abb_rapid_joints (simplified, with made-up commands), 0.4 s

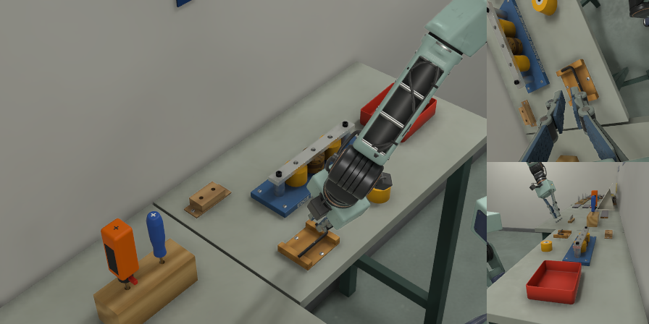R joints -68 29 18 112 -51 56 23, 228 419 118, 51 -10 -85, -85 -15 -50, 14. Torso joints 384. Base. Camera -704 1002 1199, 69 -32 -65, -45 -89 -4
MoveAbsJ [-68.1,28.9,18.3,112.1,-50.7,56.4,22.6], v10, fine, tool0;
g_MoveTo 13.7;
Set_torso [384.4];
Set_base [0.0,0.0,0.0];

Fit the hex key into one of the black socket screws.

MoveAbsJ [-70.8,32.9,17.6,113.9,-57.2,53.1,24.1], v100, fine, tool0;
Set_base [0.0,0.1,0.0];
